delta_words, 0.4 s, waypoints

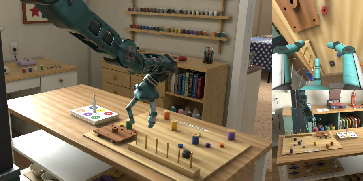R 46 458 1164, -3 100 -9, 100 2 -3, 69, tips 0 -50 153, 34 20 153, -34 20 153. Base. Camera 1404, 1 27 96, 100 -2 0

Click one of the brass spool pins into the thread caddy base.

R right 1 up 6 near 6 tipnear 3 cw 17 close 37t500520500i483489500m517489500
